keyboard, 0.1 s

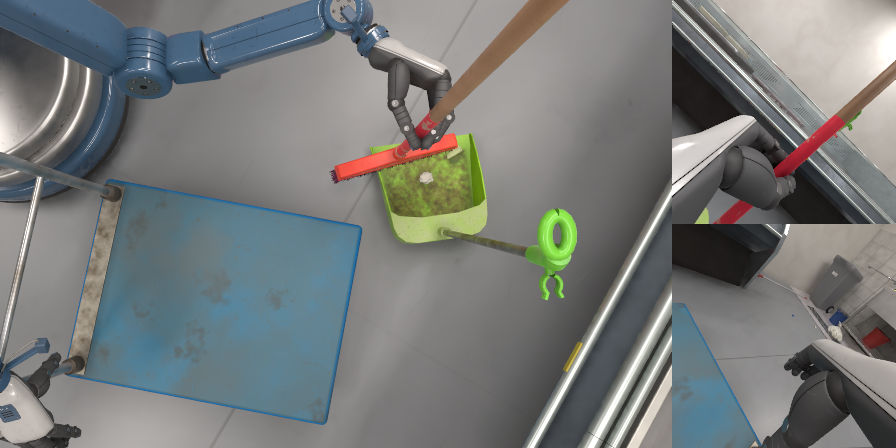R -582 1208 -280, 0 100 0, 25 0 -97, 136, tips 21 -15 175, 30 148 177, 6 149 178, -18 150 173, -40 147 146. L 155 994 225, 4 10 -99, -100 9 -3, 0, tips 22 -56 175, 29 -75 177, 6 -71 174, -17 -79 171, -39 -80 154. Camera 1619, 0 100 7, 100 0 0

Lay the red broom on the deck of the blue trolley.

L> a18 r2 s16 e3
